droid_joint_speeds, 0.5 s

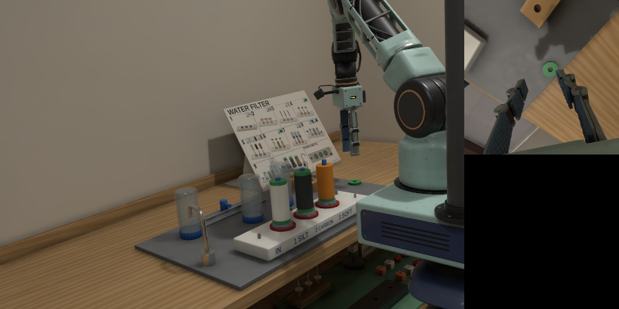R joints 23 45 -27 82 22 60 -109, 466 -371 996, -1 1 -100, 81 -58 -1, 54. Torso joints 418. Base. Camera -392 891 1353, 72 -66 -22, -69 -72 -11

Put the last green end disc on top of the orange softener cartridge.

[0.09, 0.19, 0.05, -0.11, 0.06, -0.08, -0.05, 0.61, 0.002, 0.000, 0.000, 0.000]
